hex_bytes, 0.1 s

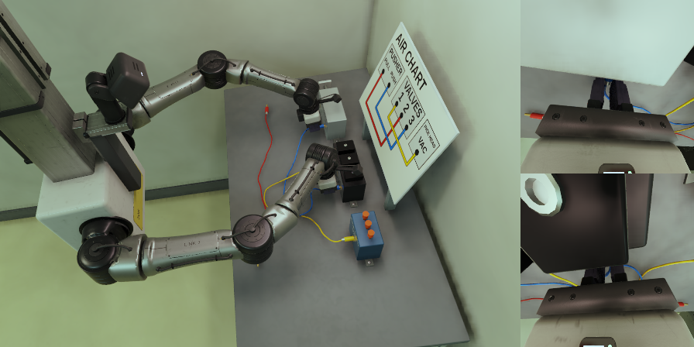R 92 1088 691, 14 99 1, 9 0 -100, 12. L 67 1088 964, 14 99 2, 9 1 -100, 12. Base. Camera 1141, -10 81 57, 99 12 0

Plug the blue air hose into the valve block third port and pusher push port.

8377F87FE7F782F7FDFFF8378007FC7F48127F9FFF7FC800801
